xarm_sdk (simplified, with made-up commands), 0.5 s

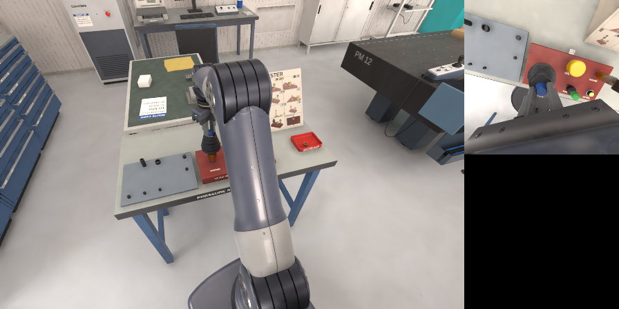R 601 -96 1021, 1 1 -100, 36 -93 0, 24. Camera 14 116 1551, 60 -32 -73, -47 -88 0
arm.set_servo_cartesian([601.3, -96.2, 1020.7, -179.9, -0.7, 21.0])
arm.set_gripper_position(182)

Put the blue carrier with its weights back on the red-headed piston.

arm.set_servo_cartesian([600.9, -96.5, 1011.4, -179.9, -0.8, 21.0])
arm.set_gripper_position(3)
